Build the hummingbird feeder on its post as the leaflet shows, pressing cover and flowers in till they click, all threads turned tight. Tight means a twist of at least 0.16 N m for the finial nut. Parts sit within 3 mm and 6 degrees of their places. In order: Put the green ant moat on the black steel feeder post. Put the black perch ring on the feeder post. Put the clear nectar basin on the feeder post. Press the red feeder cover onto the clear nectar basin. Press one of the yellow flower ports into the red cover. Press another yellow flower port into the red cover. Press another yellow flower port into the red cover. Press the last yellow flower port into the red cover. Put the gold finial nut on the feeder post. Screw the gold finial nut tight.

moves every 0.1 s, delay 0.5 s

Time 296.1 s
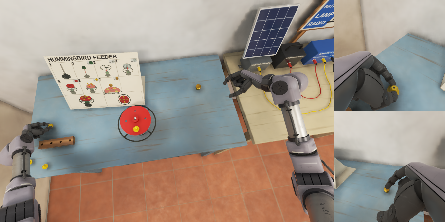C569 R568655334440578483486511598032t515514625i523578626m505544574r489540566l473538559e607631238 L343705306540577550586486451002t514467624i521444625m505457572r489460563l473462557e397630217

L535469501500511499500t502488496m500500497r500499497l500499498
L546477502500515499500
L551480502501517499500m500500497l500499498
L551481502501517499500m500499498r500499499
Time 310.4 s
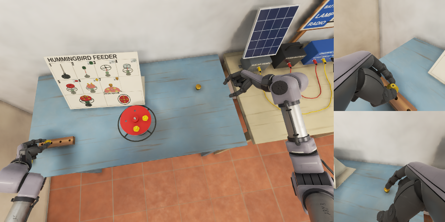C569 R568655334440578483486511598032t515514625i523578626m505544574r489540566l473538559e607631238 L364683281532580550592488462001t515463624i522439626m505455563r488457555l472460551e391623169

L550489515500515499500
L550489515500515500500
L549489516500516500500
L548489516500515500500
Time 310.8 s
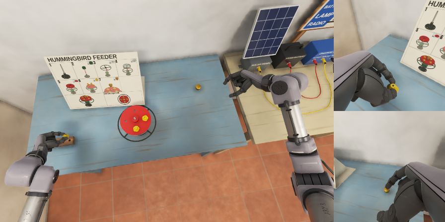C569 R568655334440578483486511598032t515514625i523578626m505544574r489540566l473538559e607631238 L386678286542580542581488443001t515463624i522439626m505455563r488457555l472460551e398630170

L549489515500515499500t504488496
L550489515500515499500
L549489515500515500500
L548489515500515500500
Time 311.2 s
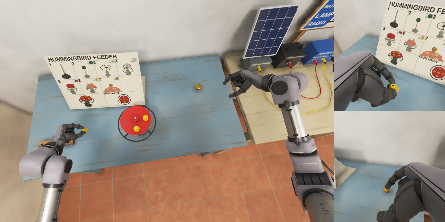C569 R568655334440578483486511598032t515514625i523578626m505544574r489540566l473538559e607631238 L408673293551580531566488426000t514463624i522440625m505455563r488457555l472460551e412641177

L545491514499514500500
L534499511499511500500
L518508506500506499500
L507507502
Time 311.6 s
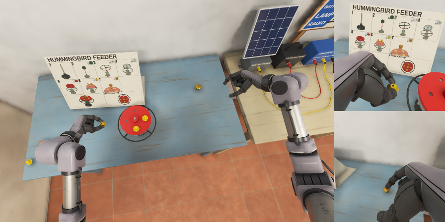C569 R568655334440578483486511598032t515514625i523578626m505544574r489540566l473538559e607631238 L430669299557580519547488413000t515463624i522441625m505455563r488457555l472460551e431649190

L501503500500501500500
hold
hold
L500504498502500499500
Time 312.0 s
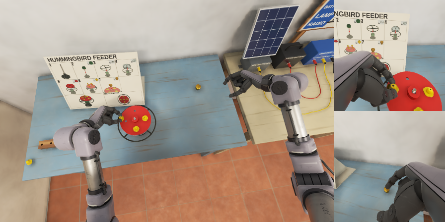C569 R571656335440578483486511598032t515514625i523578626m505544574r489540566l473538559e610631239 L452667305559580507528487405000t515463624i522441625m505455563r488457555l472460551e454651204

L500508498504500499500
L500510498504499499500
L500510499
L500511500
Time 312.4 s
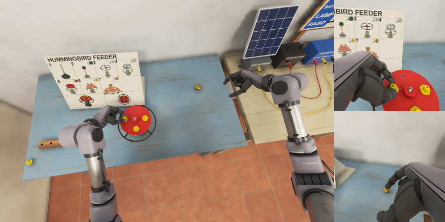C569 R568655334440578483486511598032t515514625i523578626m505544574r489540566l473538559e607631238 L450668305560580506527487404000t515463624i522441625m505455563r488457555l472460551e452650204

L500511500
L500510499
L500510498
L501511497
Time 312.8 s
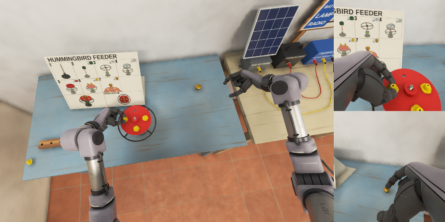C569 R568655334440578483486511598032t515514625i523578626m505544574r489540566l473538559e607631238 L450671304561579510527491404000t515463624i522441625m505455563r488457555l472460551e451651200

L501513495
L502513495t501486496i499512496
L502512495
L502508496
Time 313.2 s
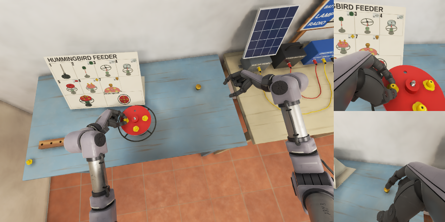C569 R568655334440578483486511598032t515514625i523578626m505544574r489540566l473538559e608631238 L450674304561579510527492404000t515463624i522441625m505455563r488457555l472460551e451651199

L502502498
L502498499
L502495500
hold
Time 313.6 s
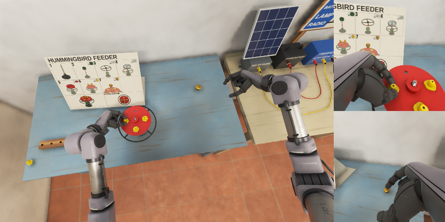C569 R568658337440578483486511598032t515514625i523578626m505544574r489540566l473538559e607634240 L449678307561578512527493404001t516464624i521441625m505455563r488457555l472460551e450654200

hold
L500499500
hold
Lt503491497i499511496
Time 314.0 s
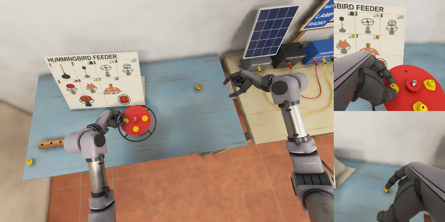C569 R570656335440578482486511598032t515514625i523578626m505544574r489540566l473538559e610631239 L452675305561579511528492404000t515463624i522440625m505455563r488457555l472460551e453651199

L500501500t501497499i500504499
L500503500t500501500i500499500
L500503500
L500501500t500501500i500499500
L497494499i500499500
L493487498t500503500i500497500
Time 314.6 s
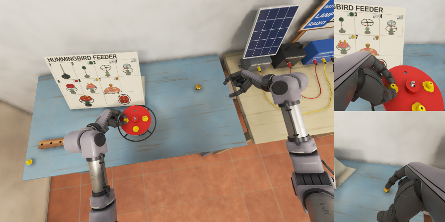C569 R568655334440578483486511598032t515514625i523578626m505544574r489540566l473538559e608631238 L451673304561579510527491404000t514463624i522440625m505455563r488457555l472460551e451651199

L481480495500499500500t500509500i500494500m500501503r500501503l500501502
L470478491500496500500t501512500i501491500m500501507r500501505l500502505
L460489484500491500500t501510500m500502507r500501505l501502506
L456503479500486499500i500497500m500500507r500501505l500501505
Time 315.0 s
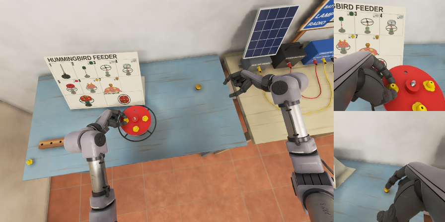C569 R568655334440578483486511598032t515514625i523578626m505544574r489540566l473538559e608631238 L450674304561579510527491404003t514464624i522438626m505455563r488457555l472460551e451651199

L454510476500484499500m500500505r500501505l500500504
L453511475500484499500t500501500r500501505
L454511476500484499500
L453511476500483499500m500500501
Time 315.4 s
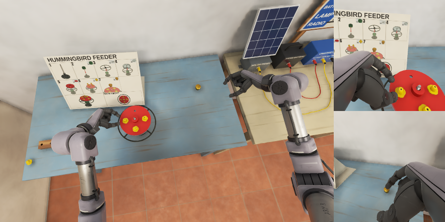C569 R570656335440578482485511598032t515514625i523578626m505544574r489540566l473538559e610631239 L442666302560579513532492406015t515474624i522431626m505456567r488458559l473462554e438650194

L454511476500483499500
L454511476500483500500
L455511477500484500500
L455511477500483499500
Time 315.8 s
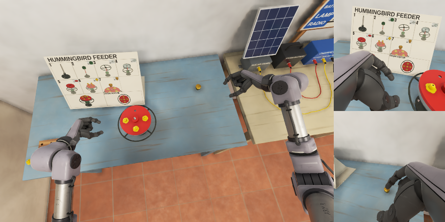C569 R568655334440578483486511598032t515514625i523578626m505544574r489540566l473538559e608631238 L420670291556578526552491415019t515477624i523429626m505457574r489460565l473462559e414641175

L454511476500483499500
L454511476501483500500
L454511476501483500500
L456511478500483499500
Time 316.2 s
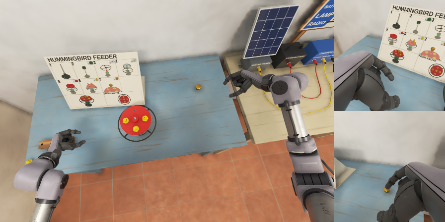C569 R568655334440578483486511598032t515514625i523578626m505544574r489540566l473538559e608631238 L400674282549578539572490431019t515477624i523429626m505457574r489460566l473462559e398626162

L454511477500483499500
L455511477500483499500
L455511477500483499500
L455510477500483499500
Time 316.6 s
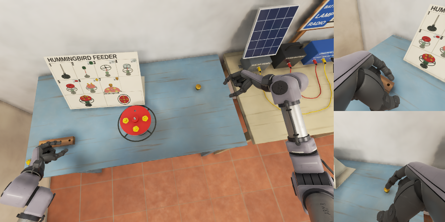C569 R568655334440578483486511598032t515514625i523578626m505544574r489540566l473538559e608631238 L379679272539577550586489450019t515477624i523429626m505457574r489460566l473462559e387612157

L454510477500483499500
L455511478500483500500
L457512480500484500500
L460515484500485500500
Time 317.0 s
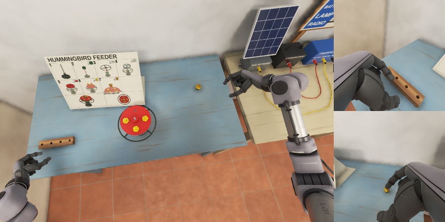C569 R568655334440578483486511598032t515514625i523578626m505544574r489540566l473538559e608631238 L361683263528577557595488470019t515477624i523429626m505457574r489460566l473462559e382605158

L475517497500490500500
L491519509
L501513510
hold
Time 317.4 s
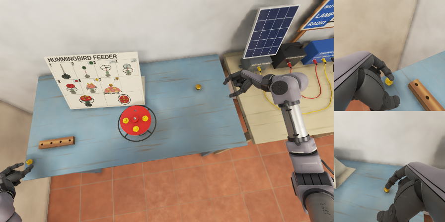C569 R568655334440578483486511598032t515514625i523578626m505544574r489540566l473538559e608631238 L341688254514577563599487495019t515477624i523429626m505457574r489460566l473462559e380603159

hold
hold
L500507506
L500513511
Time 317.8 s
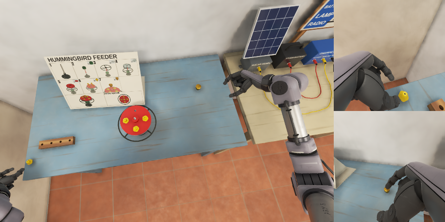C569 R569655334440578483486511598032t515514625i523578626m505544574r489540566l473538559e608631238 L329696252505577564599486509019t515477624i523429626m505457574r489460566l473462559e387616163

L501515513
L500514511
L500512510
L501510509
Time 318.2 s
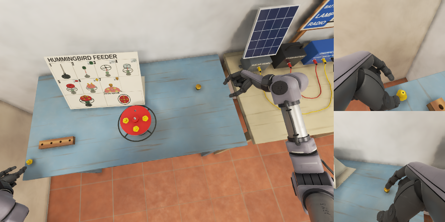C569 R568655334440578483486511598032t515514625i523578626m505544574r489540566l473538559e608631238 L329696252505577564599486509019t515477624i523429626m505457574r489460566l473462559e387616163

L501506505
hold
hold
hold
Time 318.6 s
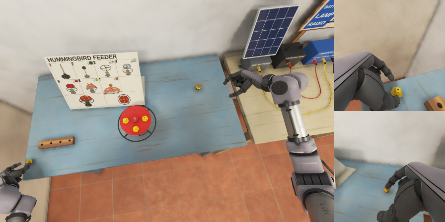C569 R570656335440578483486511598032t515514625i523578626m505544574r489540566l473538559e610631239 L331703258505577564599486509019t515477624i523429626m505457574r489460566l473462559e395626170

Lt500498500i500502500
Lt500495500i499506500
hold
Lt500496500i499506500
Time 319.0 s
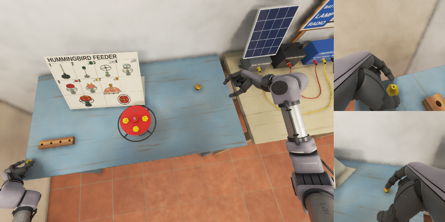C569 R570656335440578482486511598032t515514625i523578626m505544574r489540566l473538559e610631239 L332705260505577564599486509019t515477624i523429626m505457574r489460566l473462559e397629173

Lt500496500i499506500
Lt500496500i499506500
Lt500496500i499506500
Lt500496500i499506500
Lt500496500i499506500
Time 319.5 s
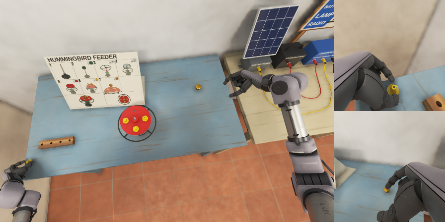C569 R568655334440578483486511598032t515514625i523578626m505544574r489540566l473538559e607631238 L329705260505577564599486509012t515473624i522435626m505457574r489460566l473462559e395629172

Lt500499500i500503499
Lt501494498i500507497m500500499r500500499l500500499
Lt501488496i499512494m500500497r500500497l500500497
L500499500t502485495i499514494
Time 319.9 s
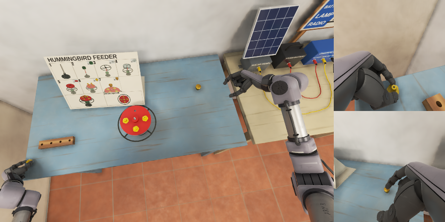C569 R568655334440578483486511598032t515514625i523578626m505544574r489540566l473538559e607631238 L329705260505577564599486509005t515469624i521441626m505457574r489460566l473462559e395629172

L500492500m500500497r500500497
L498484501t502486496i499515494m500500497r500500497l500500498
L491481502i499516494m500500497l500500498
L484482504m500500497r500500497l500500498
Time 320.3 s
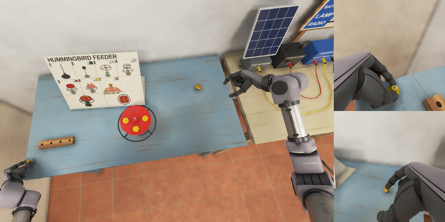C569 R568655334440578483486511598032t515514625i523578626m505544574r489540566l473538559e608631238 L329705260505577564599486509003t515468624i521444626m505457574r489460565l473462559e395628172

L480478507t503487496m500500497r500499497l500499498
L482475509500502500500
L504477513500507500500m500500497r500499498l500499498
L531483517500513500500
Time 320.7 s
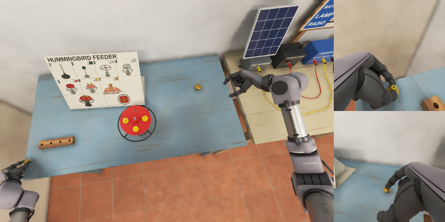C569 R568655334440578483486511598032t515514625i523578626m505544574r489540566l473538559e607631238 L328700260505577564599487509002t514467624i521443626m505457570r489460561l473462556e391624170

L545488519500516500500m500500497r500499498l500499498
L547489520500517500500
L546489519500516500500
L548489519500517499500i499516493m500498499
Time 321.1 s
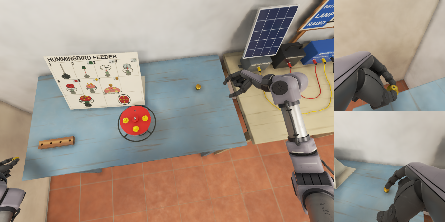C569 R568655334440578483486511598032t515514625i523578626m505544574r489540566l473538559e607631238 L322692262505577564599486508001t514467624i521444626m505457567r488459558l473461553e386619172

L547490519500517499500
L547489520500517500500
L548489520500517500500
L547490520500517499500
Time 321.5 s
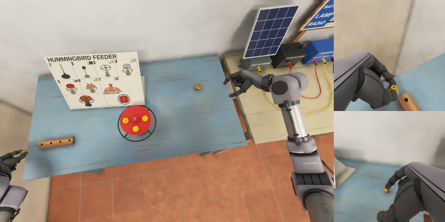C569 R568655334440578483486511598032t515514625i523578626m505544574r489540566l473538559e607631238 L338686270519577561598487487001t514467624i521444626m505456563r488458556l472460551e384615168

L547490520500517499500
L548489520500517500500
L548489520500517500500
L546489520500517500500
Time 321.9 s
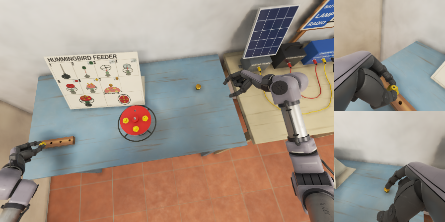C569 R568655334440578483486511598032t515514625i523578626m505544574r489540566l473538559e607631238 L362680279535577553591487460002t514467624i521444626m505455562r488458556l472460551e387618167

L546489520500517499500
L548489521500517499500
L547490520500517500500
L548490520500517500500
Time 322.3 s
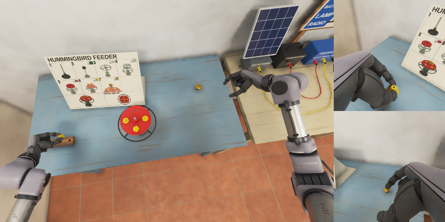C569 R568655334440578483486511598032t515514625i523578626m505544574r489540566l473538559e607631238 L381676287546577545580487441002t514467624i521444626m505455562r488458556l472460551e392624169

L548490521499517500500
L548491521499517500500
L548493521500516500500
L549494521500516500500
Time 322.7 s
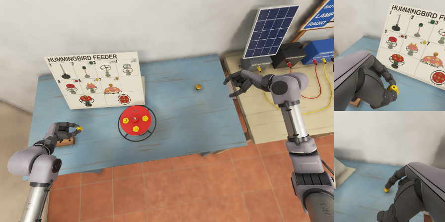C569 R568655334440578483486511598032t515514625i523578626m505544574r489540566l473538559e607631238 L405671296557577530560487421002t514467624i521444626m505455562r488458556l472460551e405638181

L548495520500516500500
L549495521500517500500
L548496521500517500500
L544498519500515500500
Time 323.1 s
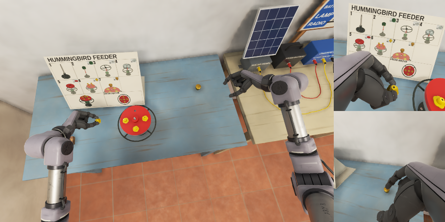C569 R568655334440578483486511598032t515514625i523578626m505544574r489540566l473538559e607631238 L426667304562577515539486409002t514467624i521444626m505455562r488458556l472460551e424647198

L533504514499511500500
L518510507499506500500t504487496r500499500
L507508502
L501503501
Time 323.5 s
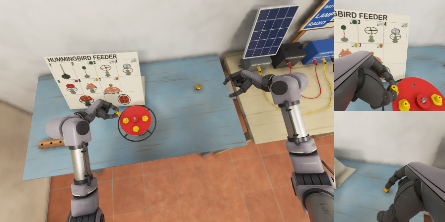C569 R568655334440578483486511598032t515514625i523578626m505544574r489540566l473538559e607631238 L448665313564577499515487402002t514467624i521444626m505455562r488458556l472460551e443648215

hold
hold
L499503500502500498500
L499506501503500496500
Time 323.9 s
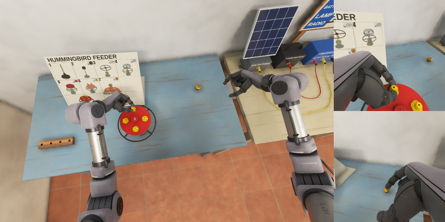C569 R570656335440578482486511598032t515514625i523578626m505544574r489540566l473538559e610631239 L462668318563577490501486401003t515467624i521444626m505455562r488457556l472460551e453647223

L499508501503500496500
L500507502
L500508501501500499500
L500508500
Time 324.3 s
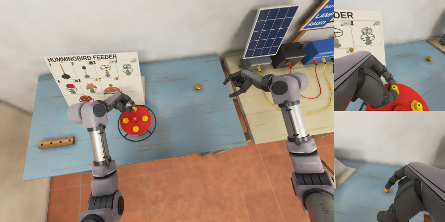C569 R568655334440578483486511598032t515514625i523578626m505544574r489540566l473538559e607631238 L460668317563577490501486401003t515467624i521444626m505455562r488457556l472460551e451647222

L499509499
L500509500
L500509499
L500509498
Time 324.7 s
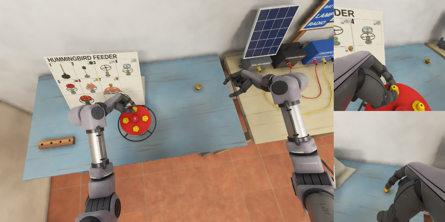C569 R568655334440578483486511598032t515514625i523578626m505544574r489540566l473538559e608631238 L460670318567574492500490401003t515467624i521444626m505455562r488457556l472460551e449647220

L500511496
L500513495t500486496
hold
hold
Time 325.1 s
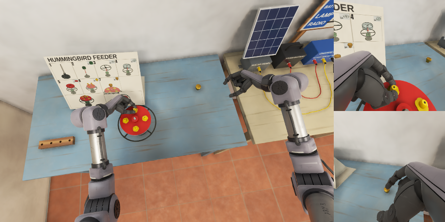C569 R568655334440578483486511598032t515514625i523578626m505544574r489540566l473538559e607631238 L460675318567574493500490400003t516467624i521444626m505455562r488457556l472460551e448647219

L501506497
L501501498
L500497499
L500494500
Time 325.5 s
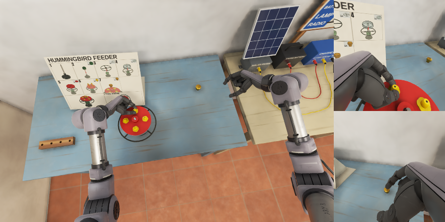C569 R568658337440578483486511598032t515514625i523578626m505544574r489540566l473538559e607634240 L459679321568573493500491400003t519468624i521444626m505455562r488457556l472460551e447651221

L500494500
hold
hold
L499499501t503485495
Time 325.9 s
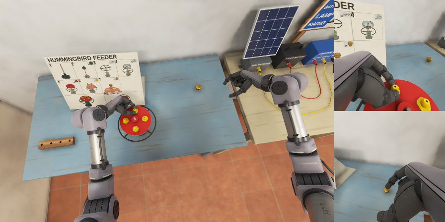C569 R570656335440578482486511598032t515514625i523578626m505544574r489540566l473538559e610631239 L462676319567574493500490400003t518467624i521444626m505455562r488457556l472460551e450648220

hold
hold
L499501501t502492498i499508497
L500503501t500499500i500501500
